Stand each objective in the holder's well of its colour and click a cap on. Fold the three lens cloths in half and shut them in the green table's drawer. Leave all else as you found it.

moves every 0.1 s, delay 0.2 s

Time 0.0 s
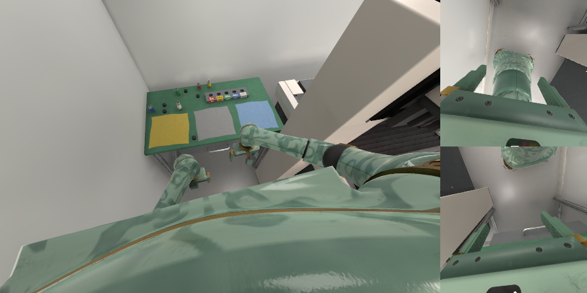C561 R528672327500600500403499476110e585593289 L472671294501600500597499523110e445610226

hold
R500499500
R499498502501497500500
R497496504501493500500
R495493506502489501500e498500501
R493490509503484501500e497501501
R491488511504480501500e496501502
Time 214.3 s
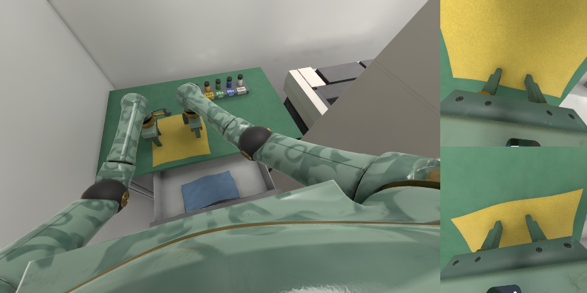C561 R473643348500600500524500403050e524581297 L431642337500600500524500403050e428594265

R500504499500500500497 L500503500500500500497
R500503499
R500503500500500500497 L500503499500500500497
R500502500
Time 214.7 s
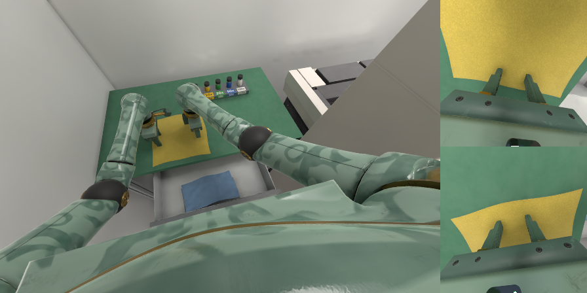C561 R473643348500600500524500403048e523581297 L431642337500600500524501403048e428594265

R500503500500500500497 L500502500500500500497
hold
R501502500500500500497 L500503500500500500497
hold
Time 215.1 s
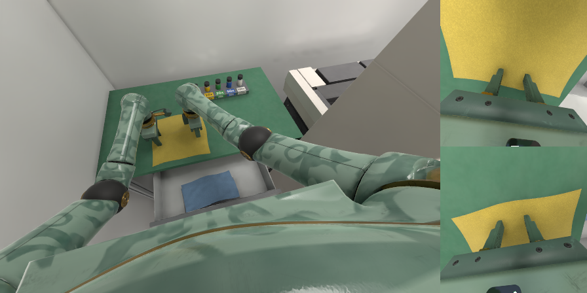C561 R473642348500600500524500403044e523581296 L431642337500600500524500403043e428594265

R501503500500500500497 L500502500500500500497
hold
R500503500500500500497 L500503500500500500497
hold
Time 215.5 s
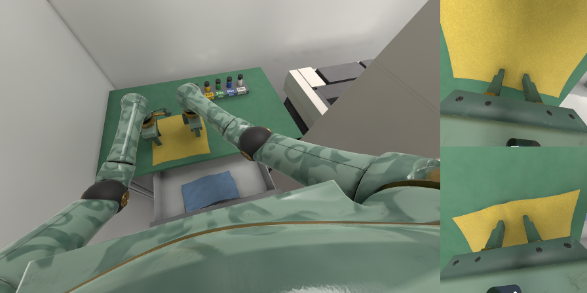C561 R473642348500600500524500403039e524581296 L431642337500600500524500403038e428594265

R501503500500500500497 L500502499500500500497
hold
R501502500500500500497 L500503500500500500497
hold
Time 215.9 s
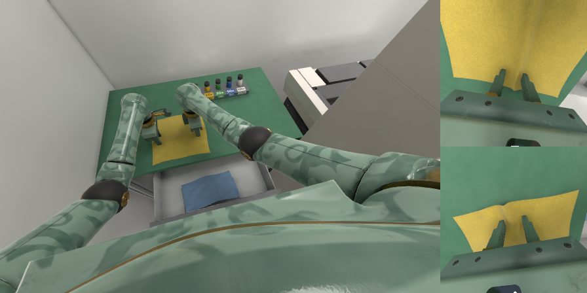C561 R473642348500600500524500403035e523581296 L431642337500600500524501403034e428594265

R501503500500500500497 L500503500499500500497
hold
R501503500500500500497 L500502499500500500497
hold
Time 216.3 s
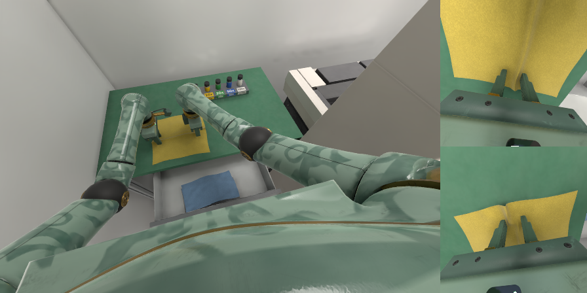C561 R473642348499600500524500403031e524581296 L431642337500600500524500403029e428594265

R501503500500500500497 L500503499500500500497
hold
R501503500500500499497 L500503499499500500497
hold
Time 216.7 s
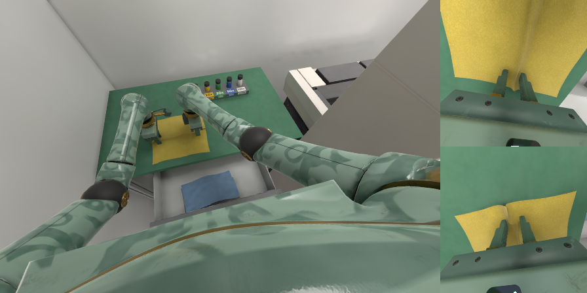C561 R473642348499600500525500403026e524582296 L431642337500600501523501403025e428594265

R500503500500500500497 L500503500500500500497
hold
R501503500500501500497 L500503499500500500497
hold
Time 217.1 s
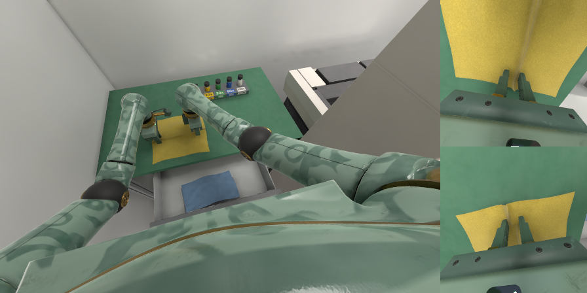C561 R473642348500600500525500403022e523581296 L431642337500600501523501403021e428594265

R501502500500500500497 L500503499499499500497
hold
R501503500500500500497 L500503499500500500497
hold
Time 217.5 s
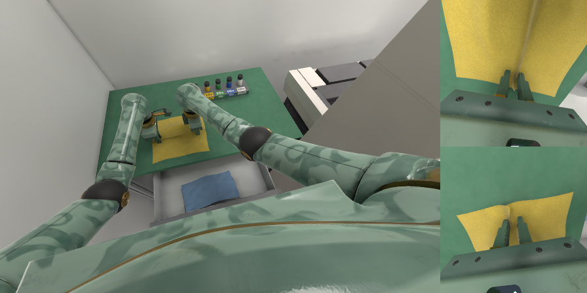C561 R473642348499600500524500403018e524581296 L431642337500600500524500403016e428594265

R501503500500500500497 L500503499499500500497
L500503499499500500500
R501503500500500500497 L500503499500500500497
hold
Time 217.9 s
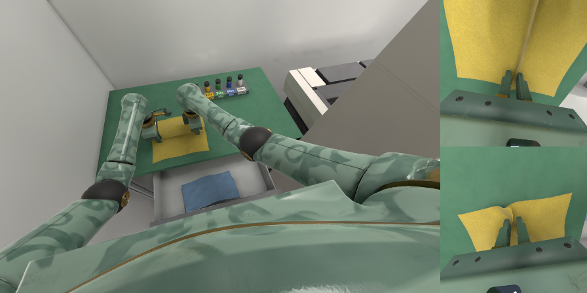C561 R473642348499600500524500403014e524582296 L431642337500600500524500403012e428594265

R501503500500500499497 L499503500499500500497
L499503500499500500500
R500503501499500500497
hold
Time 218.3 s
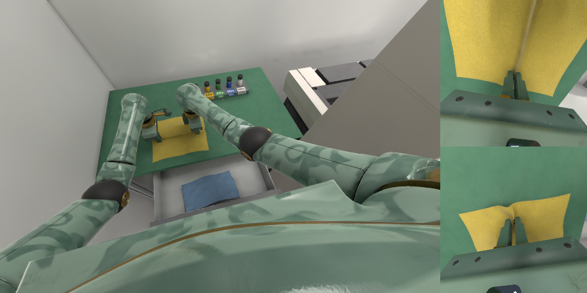C561 R473642348500600500525500403009e523581296 L431642337500600500524500403005e428594265

hold
R501503500
hold
hold
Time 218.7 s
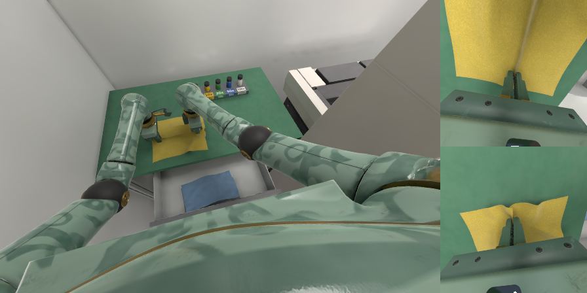C561 R472642348499600500525500403003e523581297 L431642337500600500524500403005e428594265

R501503500500501500497 L499503500500500500497
hold
R501501500 L499500501
R501498500501500499500 L499497501501500501500
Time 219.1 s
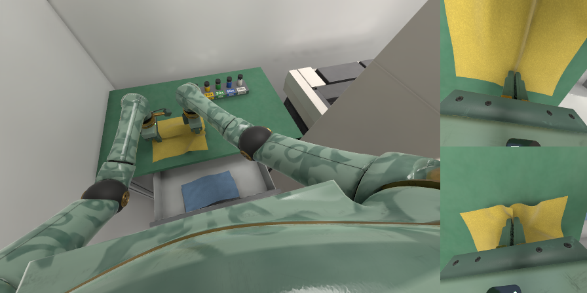C561 R473642348499600500524500403003e523581297 L431642337500600500524500403002e428594265

R501491500502500500500 L499491501502500501500
R501484500503500500500 L499485499503500501500
R501480500503500500500 L500480499503500501500
R501478500503501500500 L500478500503499501500
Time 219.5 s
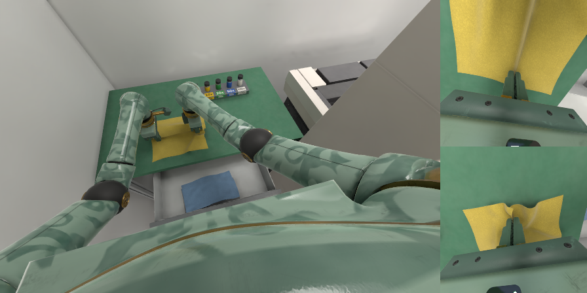C562 R473640347499600502524502403002e524582295 L431639337500600502524502403002e429594264

R501478499504501501500 L500479500504500502500
R501480499505500501500 L500480499505500502500
R502481499506500501500 L501481499506500502500
R502482499507500501500 L501481500507500502500
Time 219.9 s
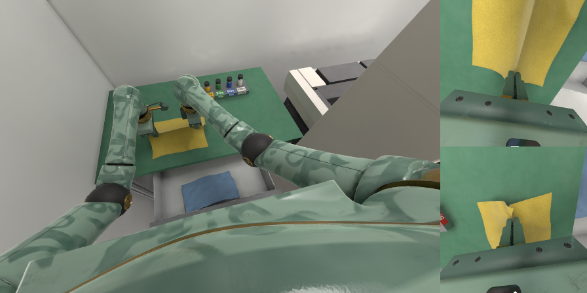C562 R473631347498600507523508403002e525585293 L431631337498600508524508403002e430595263

R503482499508500501500 L502483499507500502500
R503483499508500501500 L502483499507500502500
R503483499508500502500 L502483499508500502500
R503483499508500502500 L502483499508500502500
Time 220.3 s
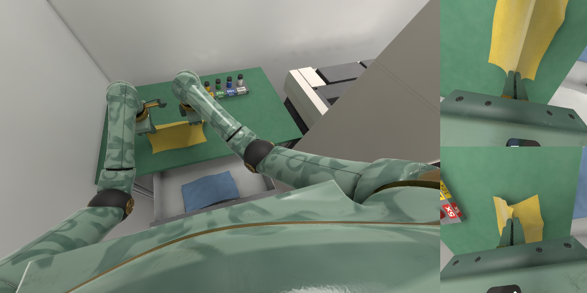C561 R474623347496598518523518404002e527589290 L432623337496598518524518405002e431597261

R503483499508500502500 L503484498508500502500
R503484499507500501500 L502484499507500503500
R502485499507500501500 L502485499507500502500
R502487499506500502500 L502487499506500502500
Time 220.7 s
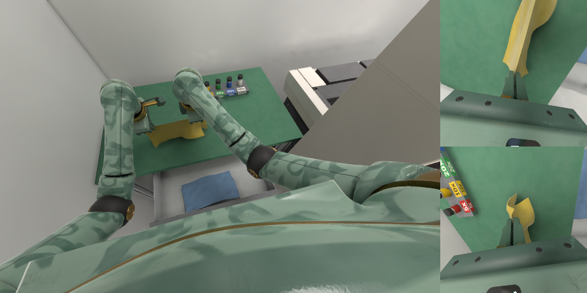C561 R475616347493595529522530407002e529592287 L433616336493595529523530407002e431599258

R502491499504500501500 L501491499504500501500
R501494500503500500500 L501494500502500501500
L500497500
hold
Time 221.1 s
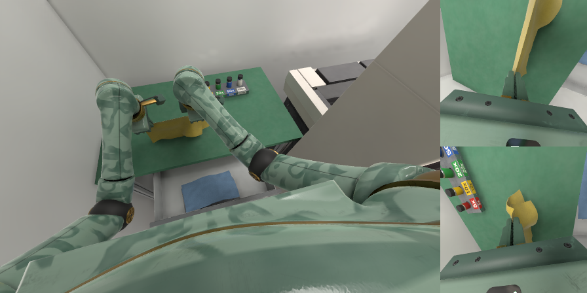C561 R475612347491593536522537410002e530593286 L433612336491593536522537410002e431600256

hold
hold
R501499500
hold
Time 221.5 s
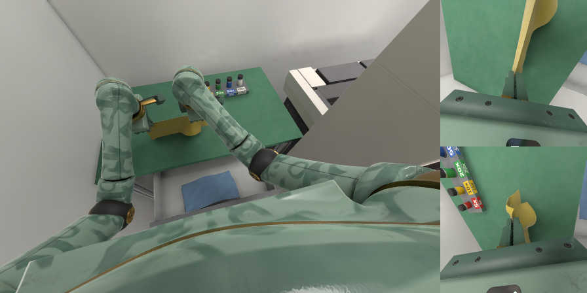C561 R475611347492593537522538410002e530593286 L433611336491593536522537410002e431600256

hold
hold
hold
hold
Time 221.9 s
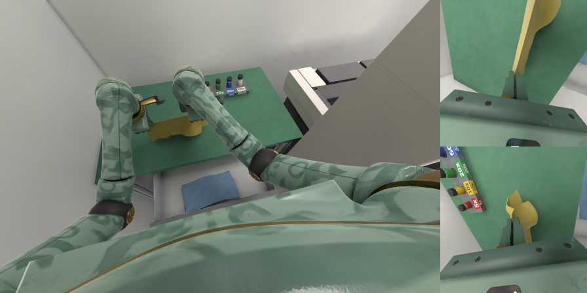C561 R476611347492593537522538410002e530593286 L433611336491593536522537410002e431600256

hold
hold
hold
R502500496 L502500497501500500500
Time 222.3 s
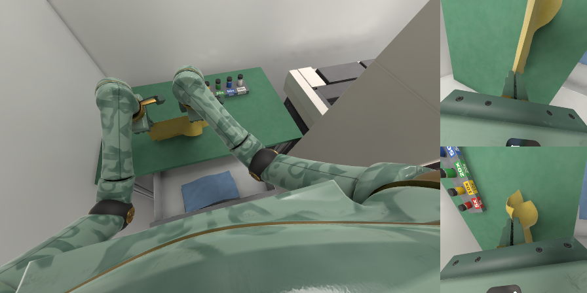C561 R476611347492593537522538410002e530593286 L433611336491593536522537410002e431600256

R505500493501500501500 L504500493
R509500487 L509500487502500501500
R513501482502501500500 L513500482502500501500
R517501477503501500500 L516501477503500501500
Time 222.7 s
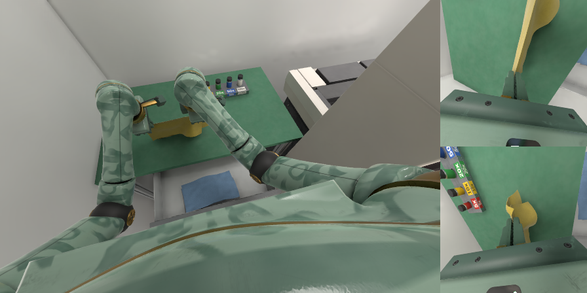C561 R477611345491592537522538410002e531594285 L435611334491592537522538410002e431601255

R518501474504500501500e517516478 L518501475503500501500
R519501473503500501500e518515477 L518501474503500501500
R519501474503500500500 L519502474503500501500
R519501474503500500500 L519502473503500501500
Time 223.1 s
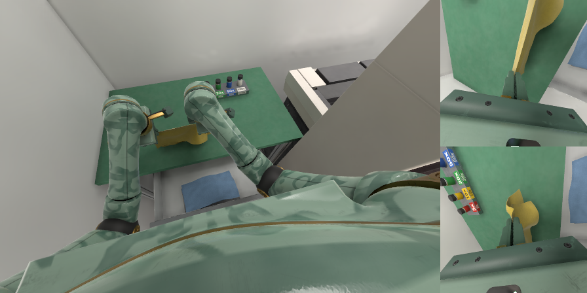C561 R483612335490590542521543412002e536601276 L441612325490590542522543412002e435605246

R519502473503500500500 L518502473503500501500
R519502473503500501500 L519501474503500501500
R519501474503500501500 L519501474503500501500
R519501474503501500500 L519501474503501501500
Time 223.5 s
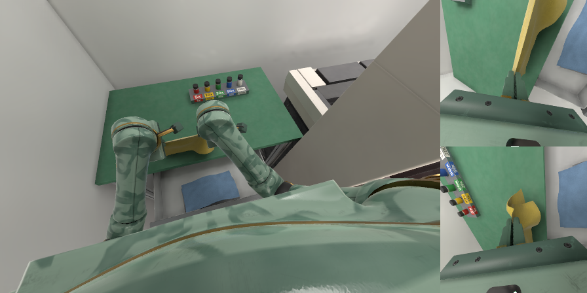C561 R491613324489588546521547414002e544606266 L449613314489588546521547415002e437608235

R518502474503501500500 L518502475503501501500
R516505477503500501500 L516506477503500501500
R514510482e532502493 L513510482502500500500
R510518488 L509518488e481500488
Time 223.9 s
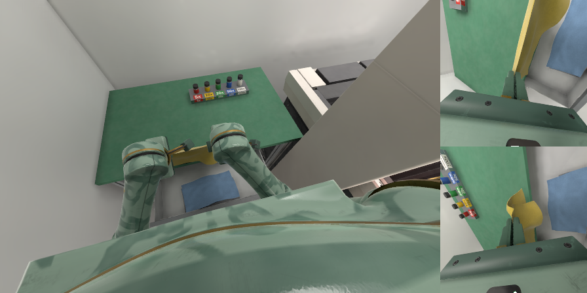C561 R499613313488586550519551416002e553610256 L457613303488586550520552417002e438610225

R505525494499500499500 L504525494499500500500e478498493
R501530499498500499500 L500530499498500500500
R500532501498500499500 L499533501497500499500
R500533502498500500500 L499534502497500499500
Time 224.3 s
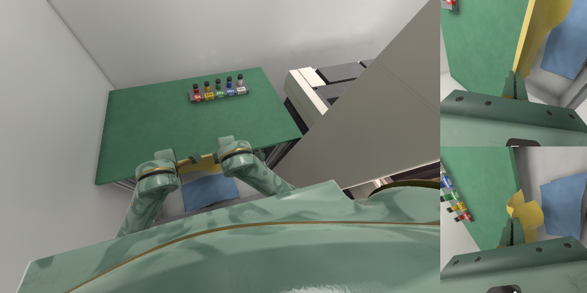C561 R502621309488586550519551416002e565610255 L460621299488585551520552417002e431610219

R500533502498500500500 L499533502
R500530502498500500500 L499529502498501499500
R500525502498500500500 L499525501
R500517501 L499518501
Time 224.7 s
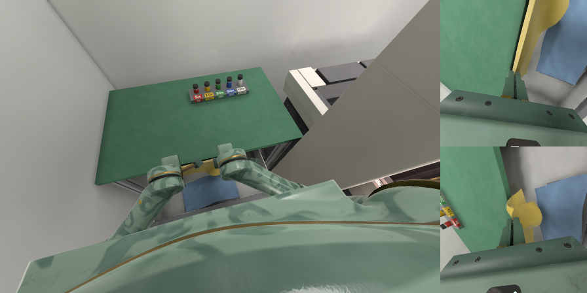C561 R502635309489587547520549415002e572608258 L460635299488587548521549415002e424609219

R500510501499499500500 L499511501499500500500
R500504500
L499501500
hold
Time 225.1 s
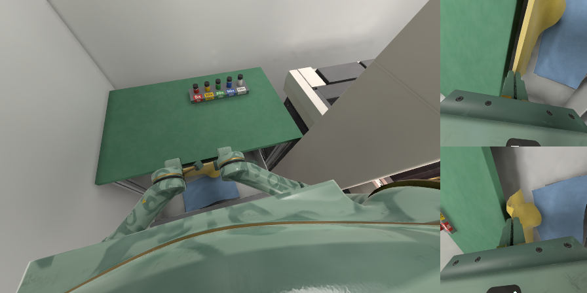C561 R502642310489588546520547414002e574607259 L460642300489588546520547414002e421608219

R500500500
hold
hold
R501502500 L500502500
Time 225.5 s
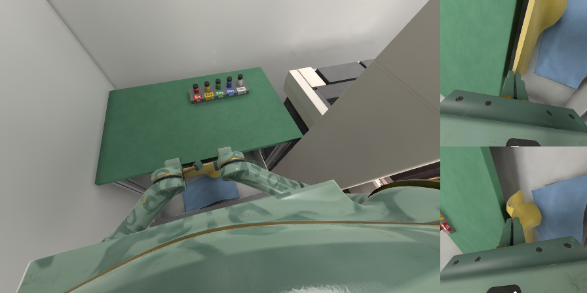C561 R502642310489588545520547414002e575607260 L460642300489588546520547414002e421608219

R501504499 L500505499
R501509499499500499500 L500509498499500500500
R501512498498501499500 L500512497498500500500
R501513495497501499500 L501513495496500499500
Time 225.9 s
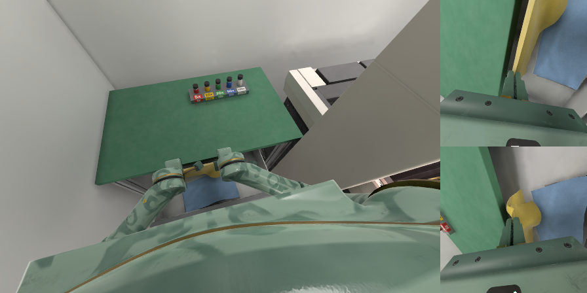C561 R502643310489588545520547414002e575607260 L460644300489588546520547414002e421608219

R502513491496500499500 L501513492495500499500
R503511488495500498500 L503510488495500499500
R504508486494500498500 L504508484494500499500
R504506484493500498500 L504506483493500499500
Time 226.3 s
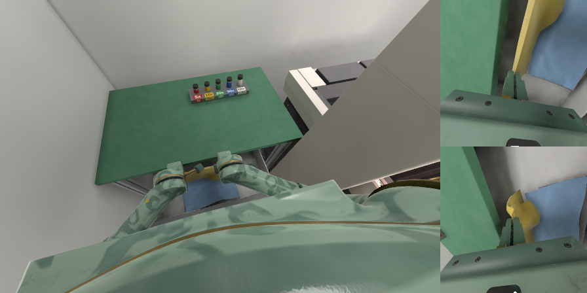C561 R502649307491591541521542412002e575607259 L460649297490591541521542412002e421608218

R504506483493500499500e501501494 L503506483493499498500e502501495
R504506483493500499500e502500495 L503506484493499498500
R505506484493500498500 L503507484493500499500
R505507485493500498500 L504507485493500499500
